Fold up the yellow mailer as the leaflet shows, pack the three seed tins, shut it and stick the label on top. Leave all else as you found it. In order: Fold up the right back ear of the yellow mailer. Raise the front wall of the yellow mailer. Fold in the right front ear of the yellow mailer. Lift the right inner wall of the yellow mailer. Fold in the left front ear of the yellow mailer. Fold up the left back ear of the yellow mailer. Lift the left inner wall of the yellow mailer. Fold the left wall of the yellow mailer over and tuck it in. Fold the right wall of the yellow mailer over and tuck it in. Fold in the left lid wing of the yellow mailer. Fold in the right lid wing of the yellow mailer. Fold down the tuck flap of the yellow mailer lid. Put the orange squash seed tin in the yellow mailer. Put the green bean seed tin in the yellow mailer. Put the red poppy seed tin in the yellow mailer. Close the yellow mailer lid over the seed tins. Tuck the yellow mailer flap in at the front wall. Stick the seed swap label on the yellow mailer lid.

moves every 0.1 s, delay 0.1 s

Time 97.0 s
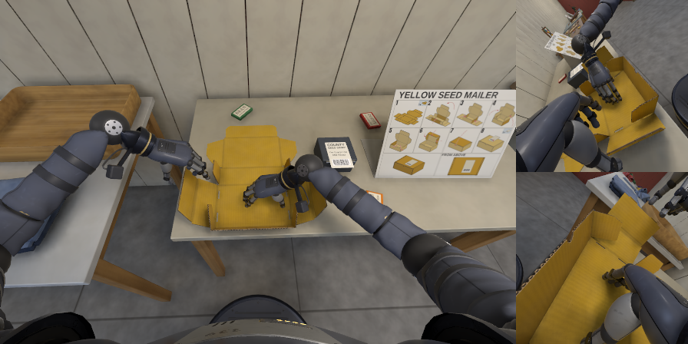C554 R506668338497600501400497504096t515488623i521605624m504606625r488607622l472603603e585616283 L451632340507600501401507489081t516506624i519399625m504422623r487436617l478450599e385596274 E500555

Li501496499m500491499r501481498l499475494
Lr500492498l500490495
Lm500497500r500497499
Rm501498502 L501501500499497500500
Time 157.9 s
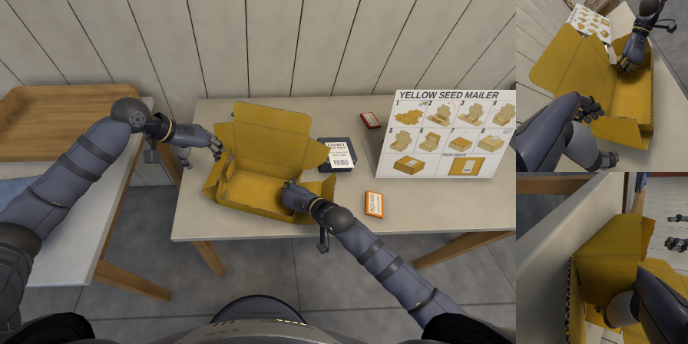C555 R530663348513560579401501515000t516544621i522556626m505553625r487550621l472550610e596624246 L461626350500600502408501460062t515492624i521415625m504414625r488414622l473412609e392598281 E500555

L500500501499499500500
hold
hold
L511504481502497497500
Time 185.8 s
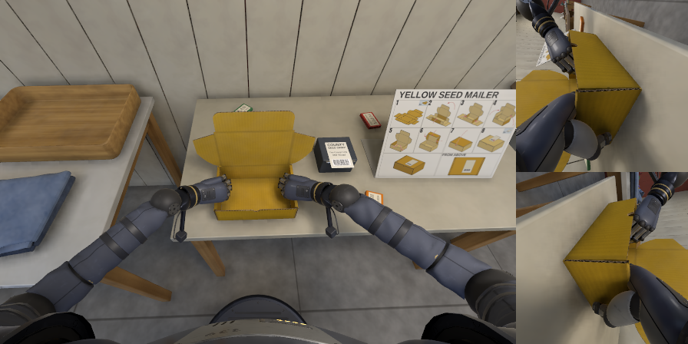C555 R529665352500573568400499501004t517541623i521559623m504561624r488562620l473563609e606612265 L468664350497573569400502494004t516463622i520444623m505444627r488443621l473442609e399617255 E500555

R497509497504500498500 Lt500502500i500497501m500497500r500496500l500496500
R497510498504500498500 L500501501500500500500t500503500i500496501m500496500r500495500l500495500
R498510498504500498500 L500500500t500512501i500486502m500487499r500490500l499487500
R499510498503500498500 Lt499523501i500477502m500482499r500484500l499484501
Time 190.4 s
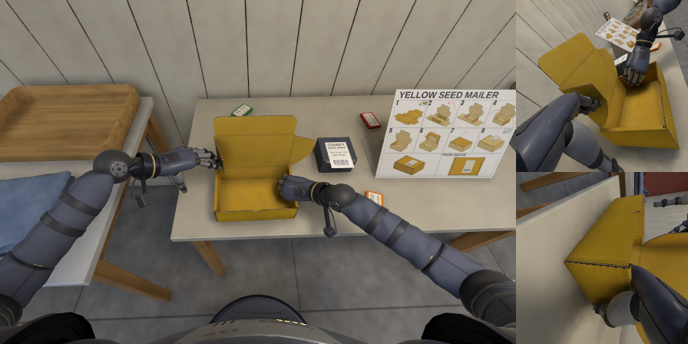C555 R528665352502573568400502501004t517542623i521560623m503561624r487562620l473562609e604613265 L459635342526595517421531447096t515513623i522394624m504393626r487393621l472395602e389609255 E500555

L487499503499501501500i500497499
L476496503498501503500e491491499
L470490496497500504500i499498499
L471486487497500504500
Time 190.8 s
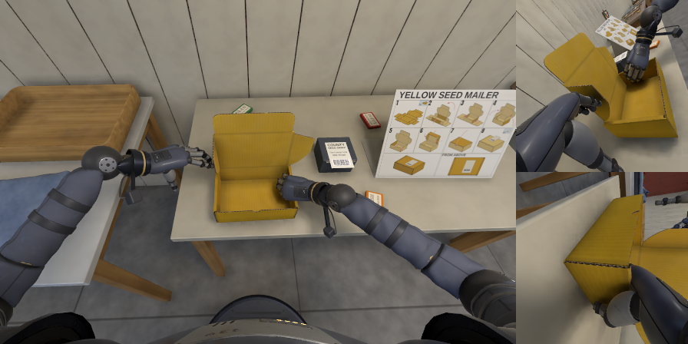C555 R528666352502573568400502501004t517542623i521560623m503561624r487562620l473562609e604614265 L452634342524596515420528447096t515513623i523392624m504393626r487393621l472395602e387607255 E500555

L483490490498500503500i499500500
L495498497i499502501
R502510499 L500501502
hold
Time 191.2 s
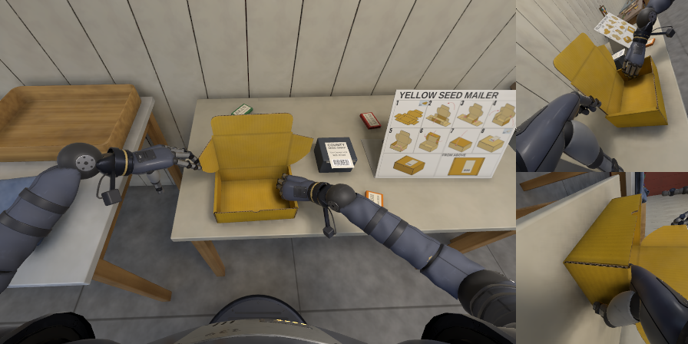C555 R528665352503573568400502501004t517542623i521560623m503561624r487562620l473562609e604614265 L446630338520597513419524446096t515513623i521393624m504393626r487393621l472395602e382602251 E500555

hold
hold
L506500480498496502500t500487502i500508502m500509500r500509500l500506503
L514500461496493505500t500483502i500512502m500512500r500513500l500509505
L525503468496493506500i500513501m500511500r500513500
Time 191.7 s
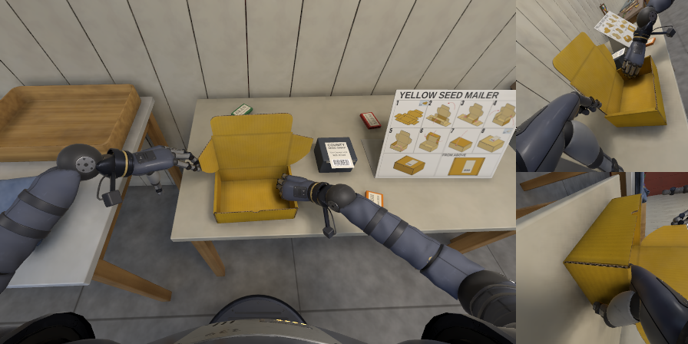C555 R528665352503573568400503501004t517542623i521560623m503561624r487562620l473562609e604614265 L447630335519597512420522444096t515510624i521396625m504396626r488395621l472397603e380601249 E500555

L535506489495494506500t500490500i500509500m500511500r500513500l500506503
L544509506494495506500t500498499i500508499m500510500r500506500l500509503e535533531
L549510516495495506500t500497500i500502500m500505500r500505500l500504501e545535539
L550511518495495506500t500498500i500503500m500503500l500504501e549529542
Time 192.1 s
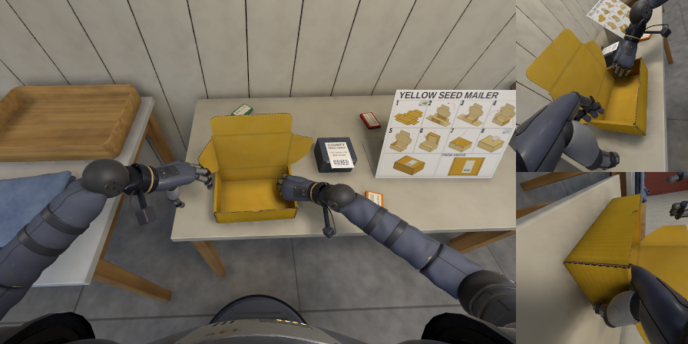C555 R528666352503573568400503501004t517542623i521560623m503561624r487562620l473562609e604614265 L461633327509599507424511435067t515494625i521411626m504411626r488412621l472408608e387608253 E500555

L549512518495496505500t500496500i500501500
L542522517497496504500t500488499i500506499m500503499
L533533515499496502500t500499500i500499500m500501500
L521542511t500503500i500499500
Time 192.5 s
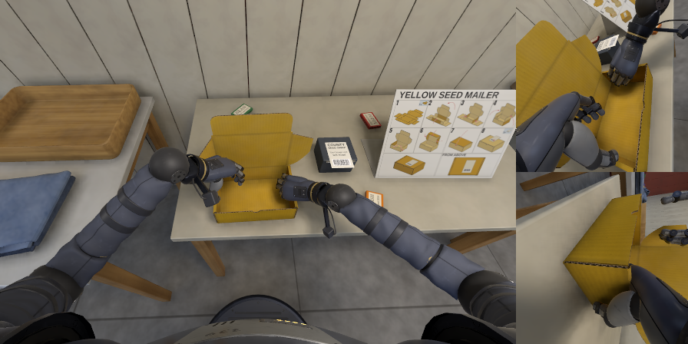C555 R528665352503573568400503501004t517542623i521560623m503561624r487562620l473562609e604614265 L481639335501600500429500430059t515489624i521415626m504415625r488414621l472411609e408618269 E500555

L512548507500499500500
L504549503
L500545501
L499536500
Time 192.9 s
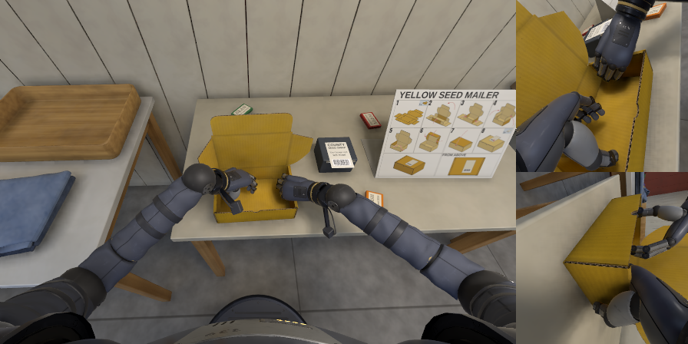C555 R528665352503573568400503501004t517542623i521560623m503561624r487562620l473562609e604614265 L488659338499600499431499428062t515491624i521414626m504415626r488414621l472412609e415623267 E500555

L499524500
L499512501
L498510500m500498500
hold
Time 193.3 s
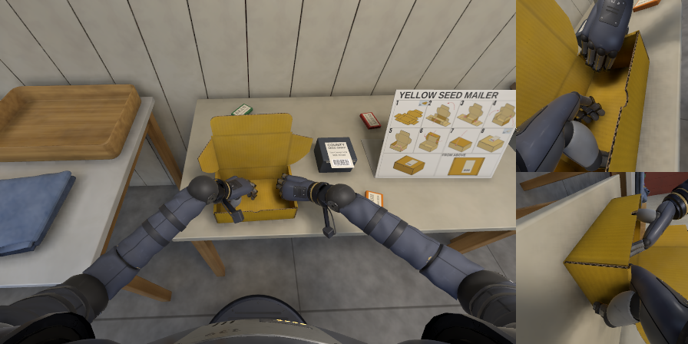C554 R528665353503573568400503501004t517542623i521560623m503561624r487562620l473562609e604614266 L488668339500600500431500428061t515492624i521415625m504416625r488414621l472412609e416624265 E500555

Lm499497500
Rt503528485i500490496m501493497 Lm499497501
R502509499t501510496i500496499m500498499r500499500
R501508499t500499500i500501500m500501500r500501500l500501500
R501506499t500498500i500502500m500502500r500502500l500503500
R501505499t500498500i500503500m500503500r500504500l500504500
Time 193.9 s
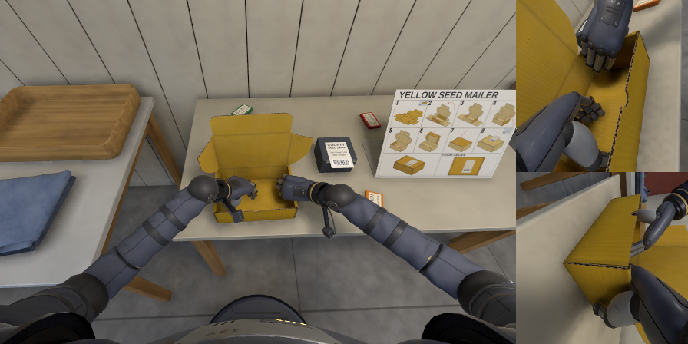C554 R528665352503573568400503501008t516539623i521561623m503563624r487563620l473563609e604614266 L488667339500600500431501428062t515493624i521416625m504415625r488414621l472412609e416624265 E500555

R500504499t500497499i500504500m500504500r500505500l500505500 Li501498500
R499502499t499482500i500514501m500512500r500513501l500511500 Li501497500m500497501
R500501500t499469500i500523502m500518501r500515502l500515500 Lt500498500
R500497500501500500500t499467501i500528502m500523501r500520502l500520500
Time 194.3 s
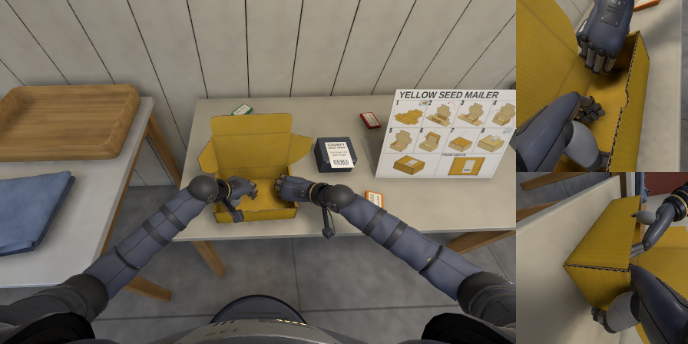C555 R527665352503573568400503501028t516529623i521571624m504571625r487573621l473573609e604614265 L488667339500600500431501428062t515493624i521415625m504415625r488414621l472412609e416624264 E500555

R501478498495497502500t499472501i500528500m500527501r500522500l500521497
R502459496487495503500t500477499i500519499m500524500r500522499l500519494e518478519 Li500497500
R503450495479496501500i500510498l499514493 Lt500498501m500497501
R506451494473499501500r500509499
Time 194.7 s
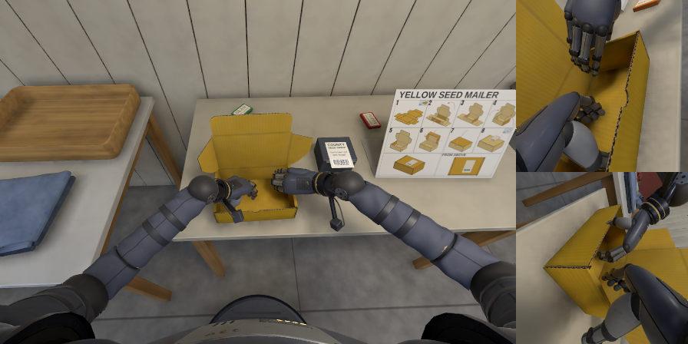C555 R527653350498581558400500497096t515491624i521604625m503603626r487601622l473599605e608609269 L488667339500600500431501428063t515493624i521415625m504415625r488414621l472412609e416624264 E500555

R521461494473506503500 Lt500497501m500496501
R536472494476511506500 Li500501500
R544478494479514508500r500501500 Lt500496500m500499501
R547480496480516509500 L498510499500499500500t500491499i499505500m500501500
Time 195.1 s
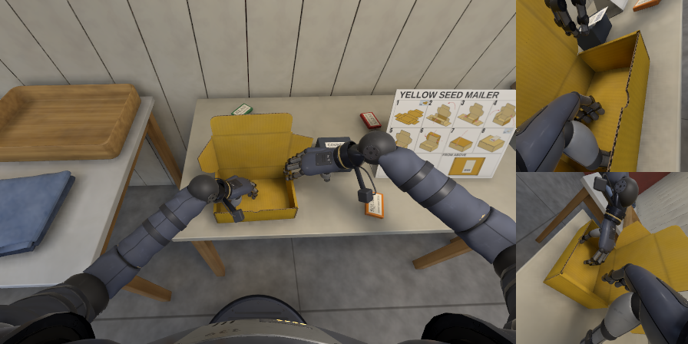C555 R539637345497597525400494508096t515488623i521602625m503606625r487606621l473601604e614599275 L489667339500600500431500428063t515493625i521413625m504415625r488414621l472412609e417624265 E500555

R544482504484516508500 Lt501485499i499508500m500503500
R540484514489515506500 Lt501484499m500503500
R536486525494514504500 L497510499t501487500i500506500m500502500
R531488531499514503500 Lt501491500i500503500
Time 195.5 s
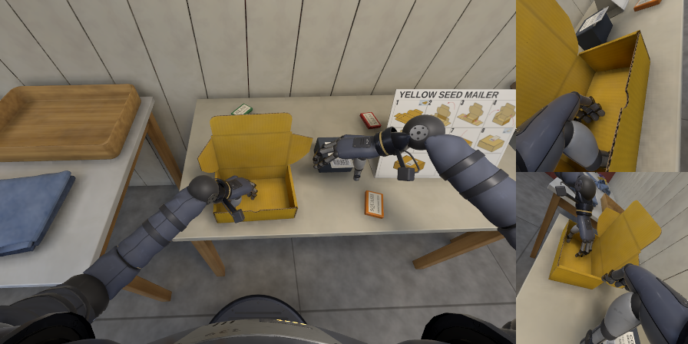C555 R555630346490599507406488531096t515488623i521602625m503606625r487607621l473601604e622592270 L488667339500600500431500427060t515491624i521416625m504416625r488414621l472412609e416624264 E500555

R519493522501509502500 Lt501495500i500501500m500499500
Lt500497500
Lt500498500i500499500
Lt500498500m500498500
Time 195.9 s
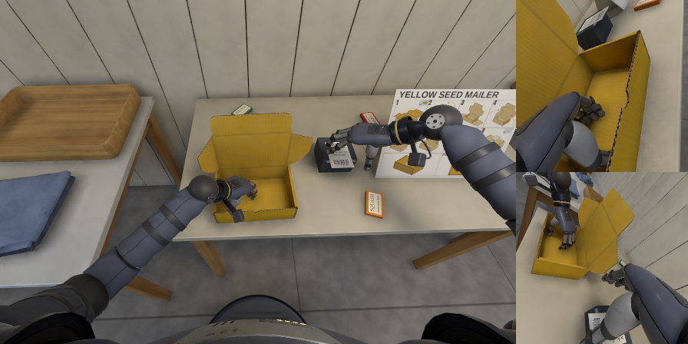C555 R564627354487599508411485543096t515488623i521602625m503606625r487607621l473601604e623590271 L488667339500600500431500427058t515490624i521417625m504417625r488414621l472412609e416624264 E500555

R500501501 Lt500499500
hold
R501502502 Lt500500501i500498500
R501503503
hold
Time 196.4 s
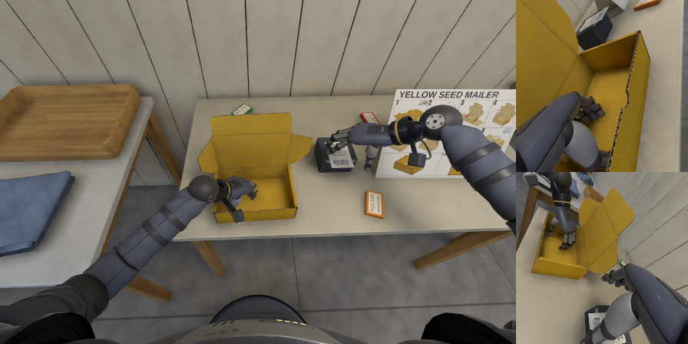C555 R564627354487599508411485543096t515488623i521602625m503606625r487607621l473601604e623590271 L488667339500600500431500427059t515491624i521417625m504416625r488414621l472412609e416624264 E500555

hold
R500500501
hold
R500501503
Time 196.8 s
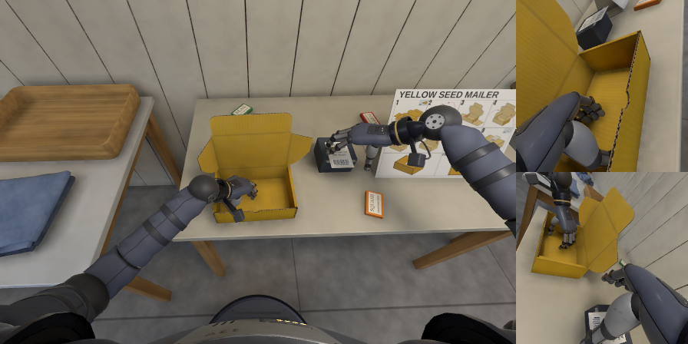C555 R564627354487599508411485543096t515488623i521602625m503606625r487607621l473601604e623590271 L488667339500600500431500427060t515491625i521416625m504415625r488414621l472412609e417624264 E500555

R497501515499500500500
R494501530
R492501538499499500500
R491502536498499499500
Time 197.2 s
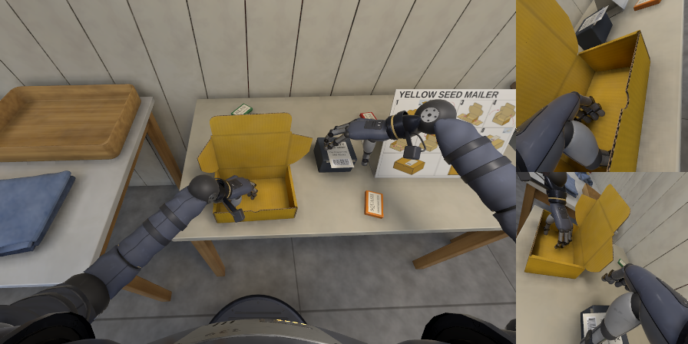C555 R563627361487599507411485543096t515488623i521602625m503606625r487607621l473601604e619592277 L488667339500600500431500427060t515490625i521416625m504415625r488414621l472412609e416624265 E500555

R483507522
R474512505
R476511488
R484508476501500501500
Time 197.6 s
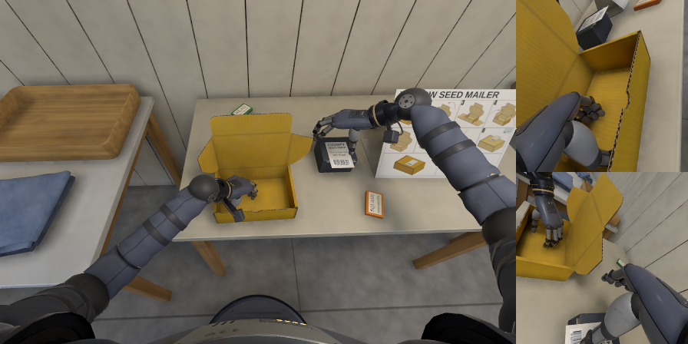C555 R556630370488599505410487542096t515488623i521602625m503606625r487607621l473601604e610594286 L488667338500600500431500427060t515491625i521416625m504415625r488414621l472412609e417624264 E500555

R493506470502500503500
R497506468502500504500
R493506469502500504500i501506498
R487507472502500505500
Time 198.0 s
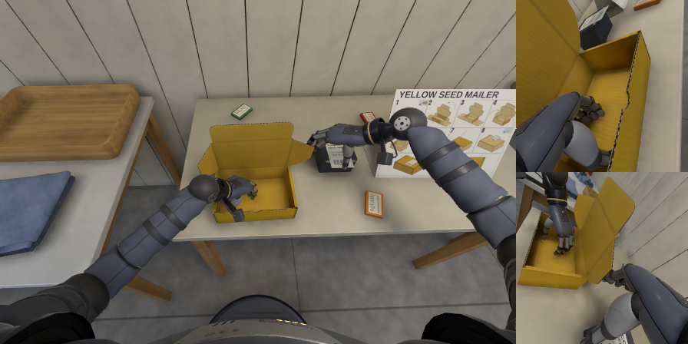C555 R551633357485598508411483542096t515488623i520602625m503606625r487607621l473601604e616596276 L488667339500600500431500427060t515491625i521417625m504415625r488414621l472412609e416624264 E500555

R480506477502500505500i502507498
R474504484502499505500i503506498
R471502493502499506500e494507498
R473501500502499505500
